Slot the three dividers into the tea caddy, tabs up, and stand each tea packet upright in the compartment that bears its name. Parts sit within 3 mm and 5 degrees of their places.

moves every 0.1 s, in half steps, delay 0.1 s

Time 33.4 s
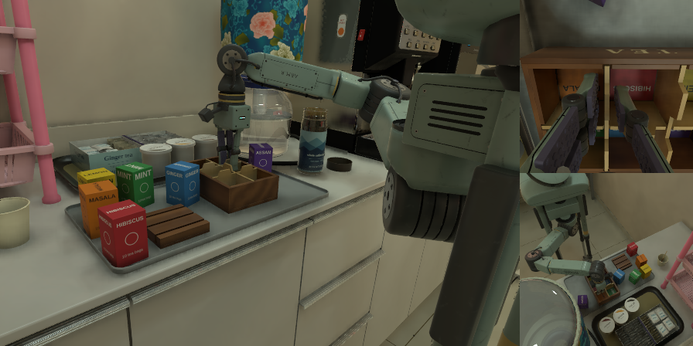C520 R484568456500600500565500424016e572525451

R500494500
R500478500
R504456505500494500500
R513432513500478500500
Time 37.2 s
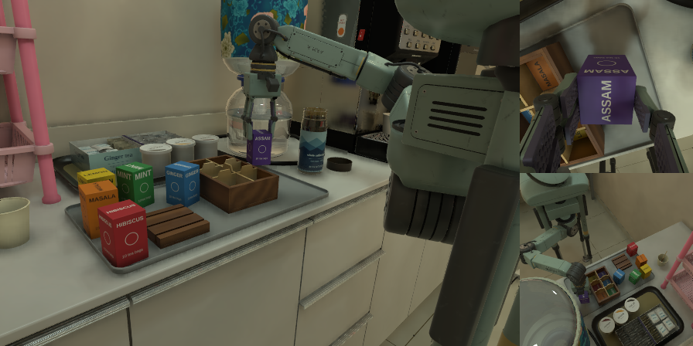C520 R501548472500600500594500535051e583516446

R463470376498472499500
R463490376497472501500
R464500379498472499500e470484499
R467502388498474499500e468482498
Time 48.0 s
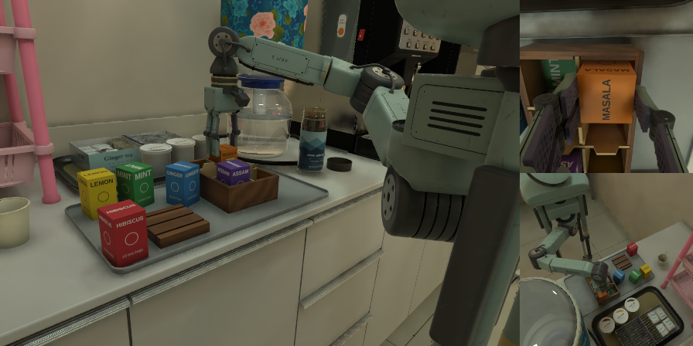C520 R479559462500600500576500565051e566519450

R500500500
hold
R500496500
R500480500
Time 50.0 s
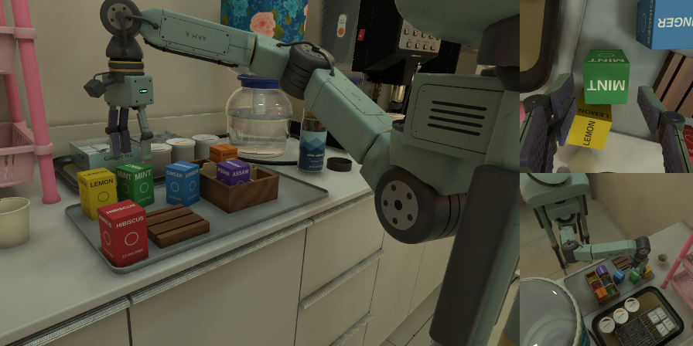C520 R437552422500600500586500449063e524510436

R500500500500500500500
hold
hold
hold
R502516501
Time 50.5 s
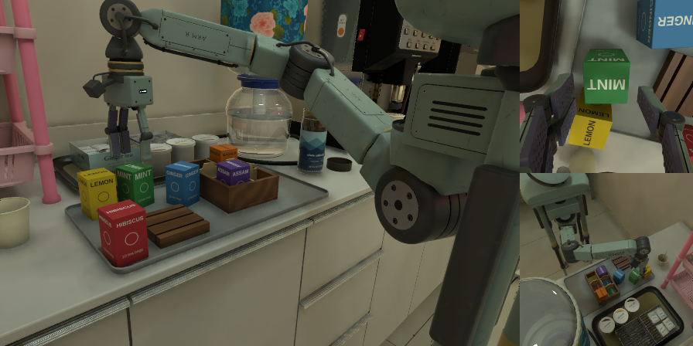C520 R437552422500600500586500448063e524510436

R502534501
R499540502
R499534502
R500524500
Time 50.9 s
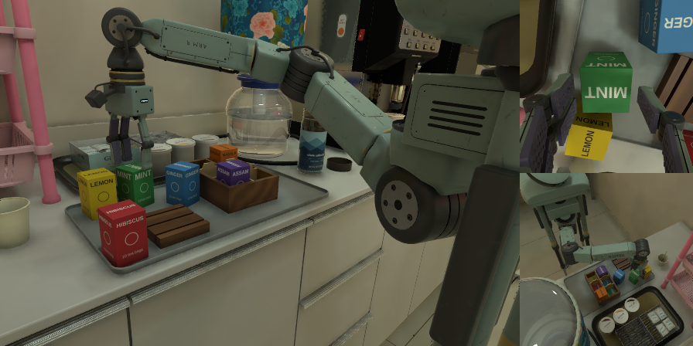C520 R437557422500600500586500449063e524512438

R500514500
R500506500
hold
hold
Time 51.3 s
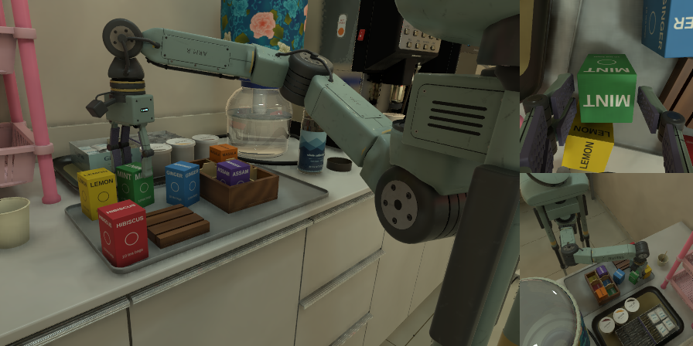C520 R437561422500600500586500448063e524514439

R500500500500500500487
hold
hold
hold
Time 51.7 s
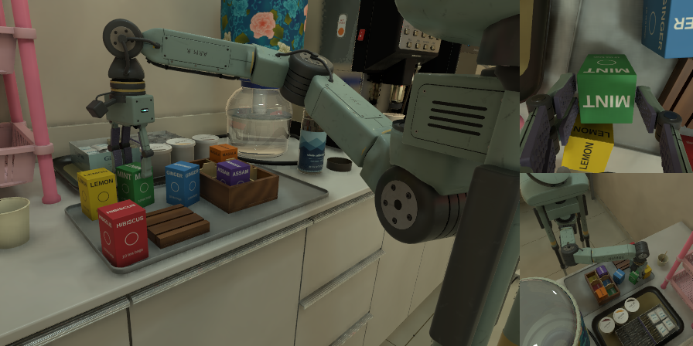C520 R437561422500600500586500448056e524514439

hold
hold
R500482500
R500458500
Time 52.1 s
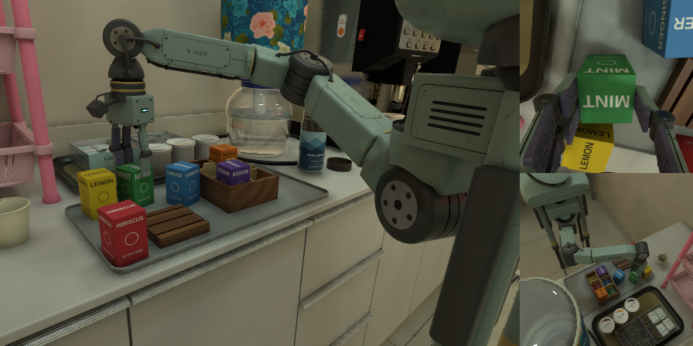C520 R437561422500600500586500448051e524514439

R503420502
R510394510500504500500
R532396531502510501500
R557422555500516500500
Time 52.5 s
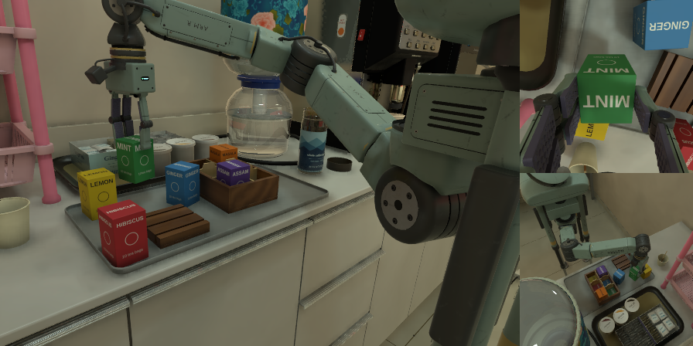C520 R438543423500600500585500447051e524508435

R579456580500524500500
R588482591500528500500
R591496593500528500500
R586500587500526500500
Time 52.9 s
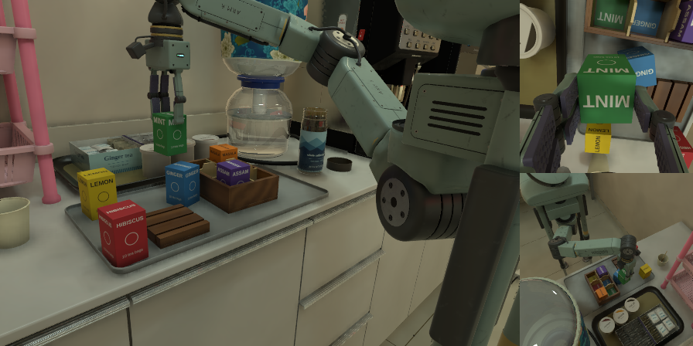C520 R455535440499600500574501433051e538503438

R564502565499520497500
R545502545499514497500
R521500519
hold
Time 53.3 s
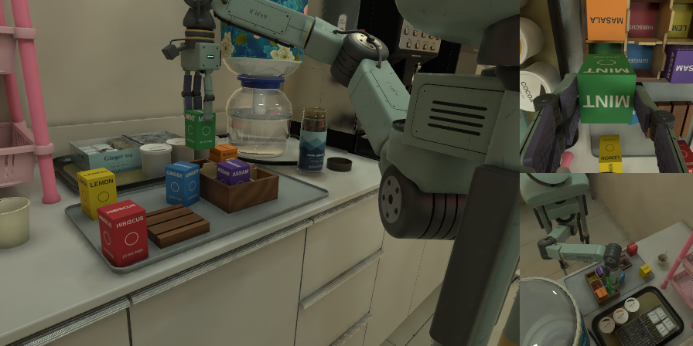C520 R467535452500600500565500424051e551503442

hold
hold
hold
R499514502
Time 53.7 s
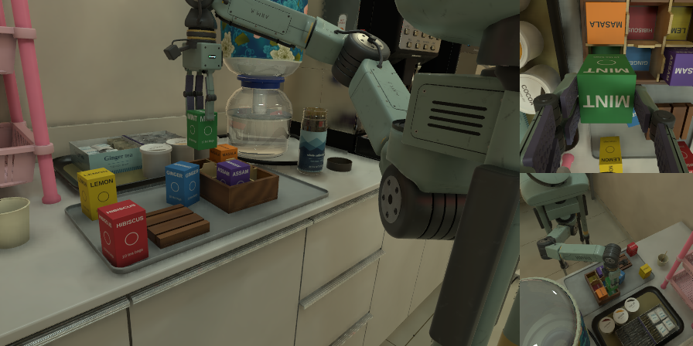C520 R467535452500600500565500424051e552503442

R499530502
R500554500
R500570500
R500574500
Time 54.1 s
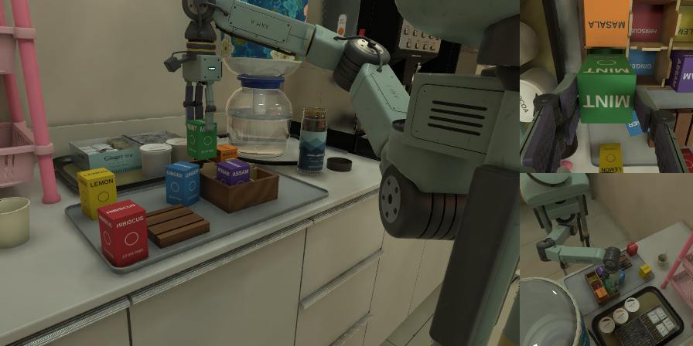C520 R467543452500600500565500424051e553506443

R500572500
R500556500
R500538500
R500522500
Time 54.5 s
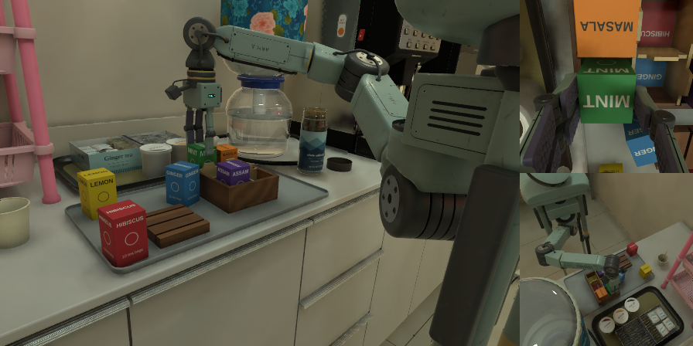C520 R467556452500600500565500424051e556512446

R500512500
R500506500
hold
hold
R500500500500500500512
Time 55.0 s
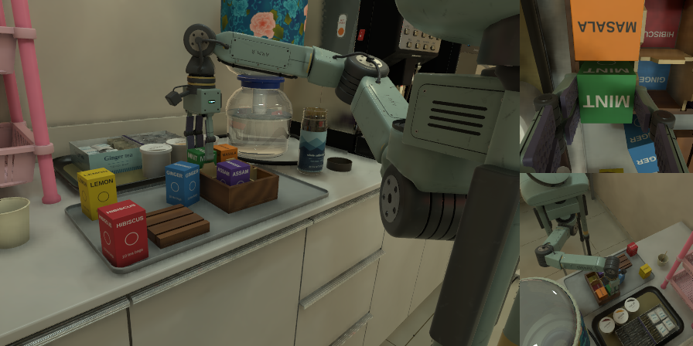C520 R467559452500600500565500424051e556513447

hold
hold
hold
hold
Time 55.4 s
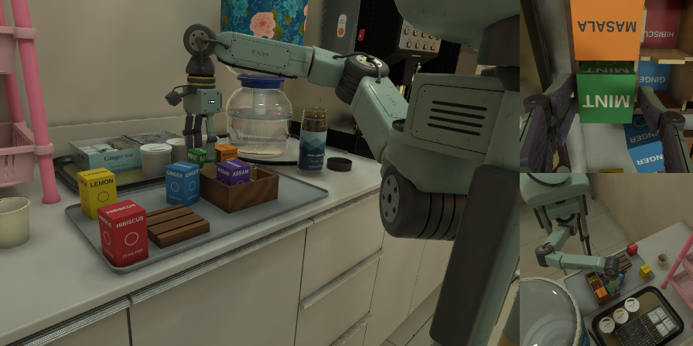C520 R467559452500600500565500424063e556513447

hold
R498490496
R491470489
R470456470
R442456443500498500500
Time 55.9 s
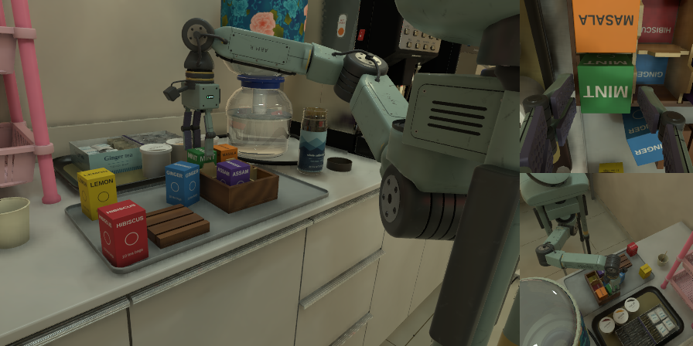C520 R466555451500600500565500424063e555512447

R419468423500494500500
R408484408500494500500
R404496406500494500500
R403500405502494501500
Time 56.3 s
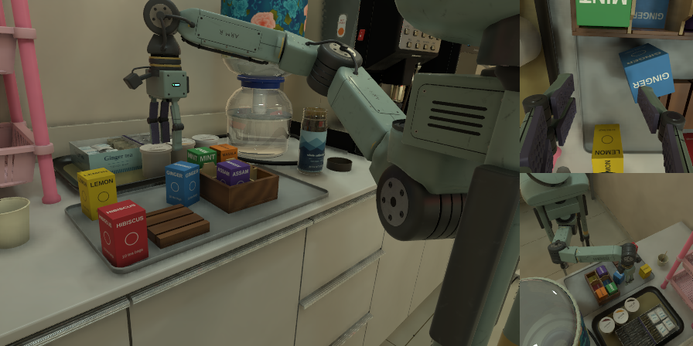C520 R449549434500600500568500426063e539508442

R403500405502494501500
R406500407
R419506421499496502500
R443516445499496502500
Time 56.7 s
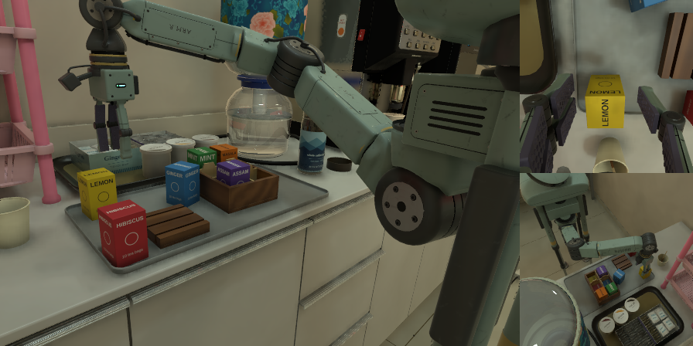C520 R429549415501600500570500429063e517508432

R466518468
R486510488
hold
hold
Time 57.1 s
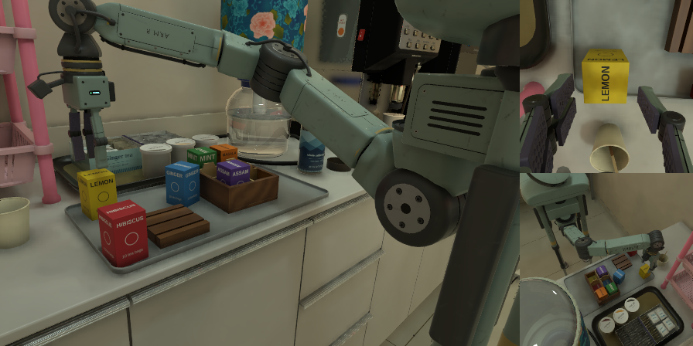C520 R422552409500600500571500430063e509510426

hold
hold
R502518501
R502534501
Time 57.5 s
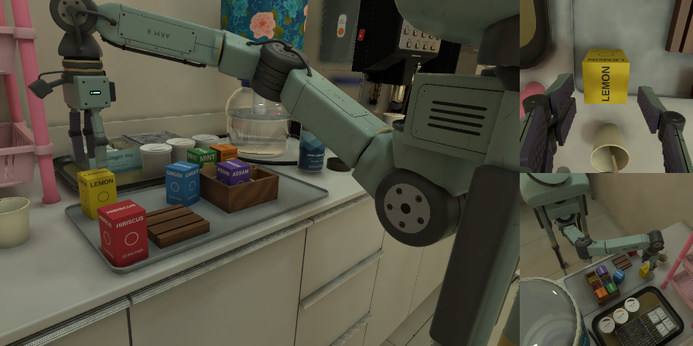C520 R422552409500600500571500430063e509510427

R501542503e505510511
R499534502
R500524500
R500512500
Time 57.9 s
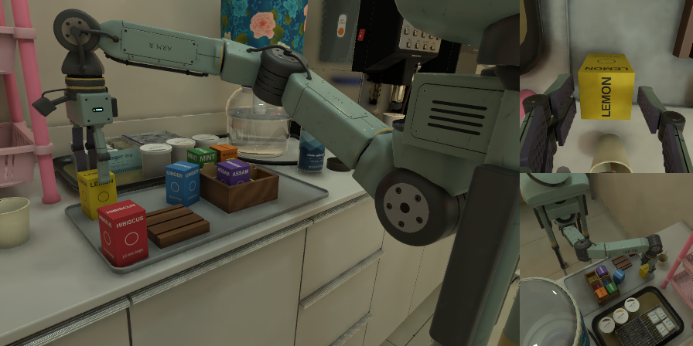C520 R423560409500600500571500430063e510512429

R499506502
hold
hold
R500500500500500500486
hold
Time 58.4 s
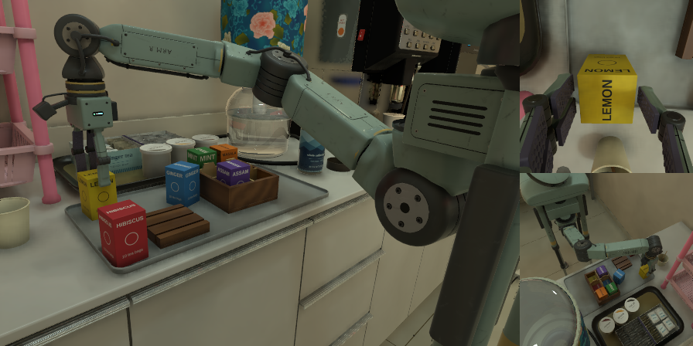C520 R422561409500600500571500430063e510513429

hold
hold
hold
hold
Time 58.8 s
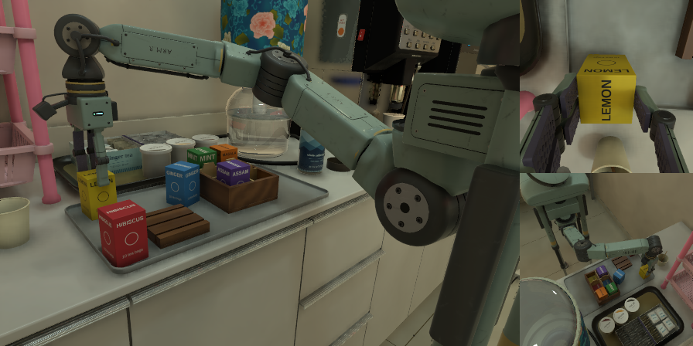C520 R422561409500600500571500430051e510513429

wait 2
R504482501
R511458502
R536420515500502500500
R565390525
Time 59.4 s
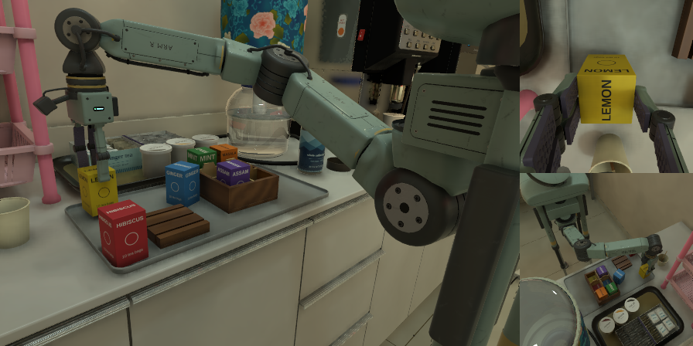C520 R423557410500600500571500430051e510511429

R596382536500504500500e576462527
R614392541500504500500e590470535
R626422549
R629456549499504497500
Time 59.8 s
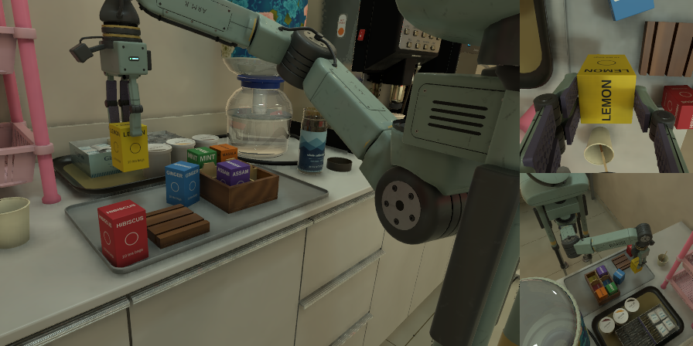C520 R441535416499600500570501428051e525503433

R626484549499504497500
R624496548499504497500
R624500548499504497500
R627502548499504497500
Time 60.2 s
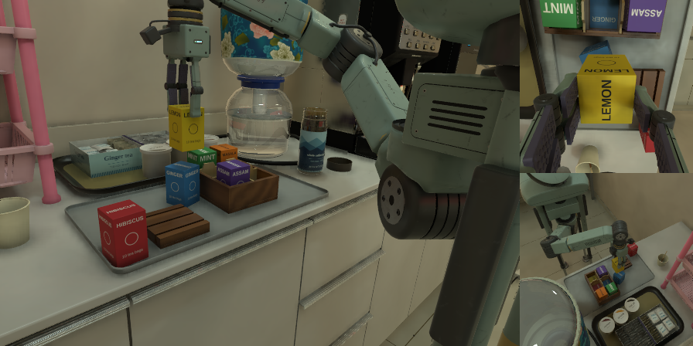C520 R467529426499600500568501426051e550502440

R624508548499504497500e623520508
R613516543498504499500e614518500
R587528532e590524499
R560536522
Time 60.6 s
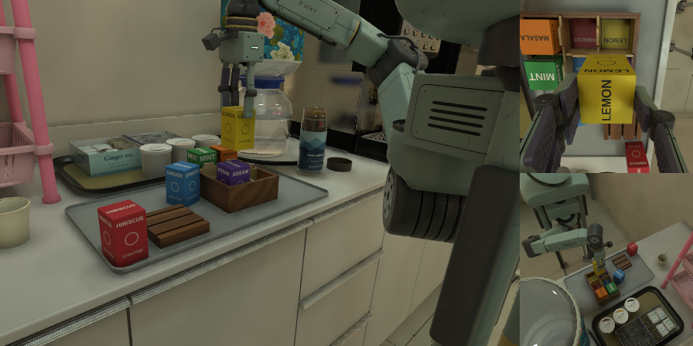C520 R492530435499600500565501424051e575505442

R528528512
hold
hold
hold
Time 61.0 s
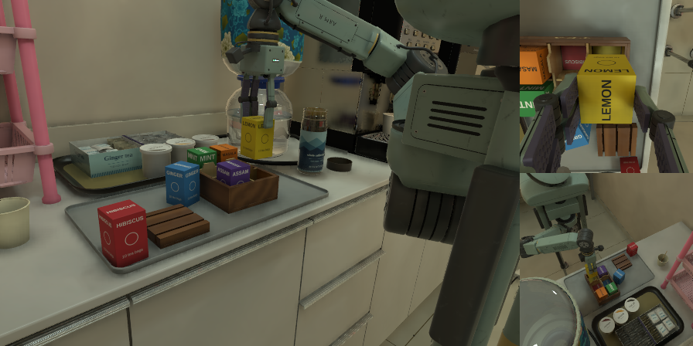C520 R500535438499600500565500424051e584509443

hold
R500514500
R500532500
R500554500
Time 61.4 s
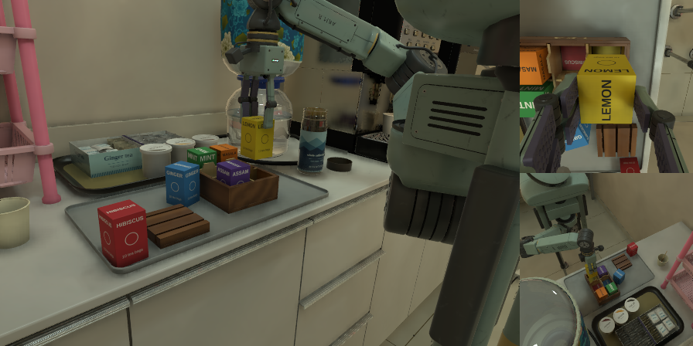C520 R500536438500600500565500424051e584510443

R500568500
R500574500
R500570500
R500556500
